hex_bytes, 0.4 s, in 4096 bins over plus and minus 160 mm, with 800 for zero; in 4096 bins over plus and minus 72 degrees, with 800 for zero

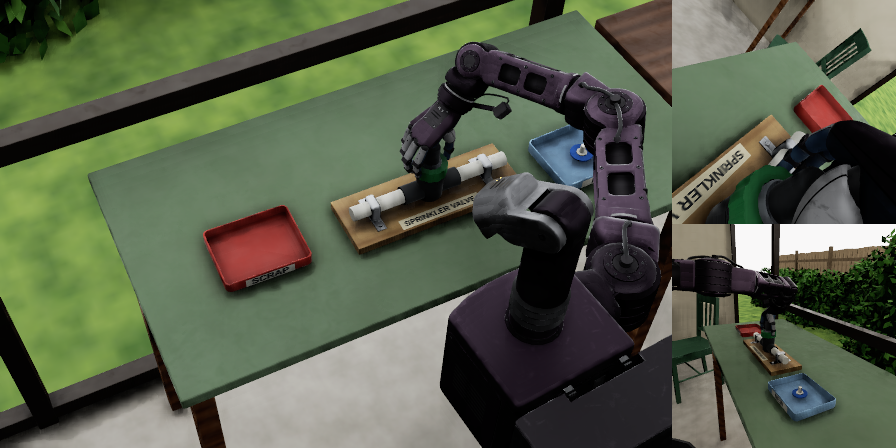R 146 1286 1172, 0 100 0, -83 0 -56, 54, tips 13 5 104, 19 71 105, 3 72 105, -11 66 102, -23 67 92. Base. Camera 1388, -1 78 63, 100 2 0

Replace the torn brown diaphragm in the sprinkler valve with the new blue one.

7FA7FC7FE8008008004F780371B80E8028828037FF86A8117FB82D8037FF81C800800800800
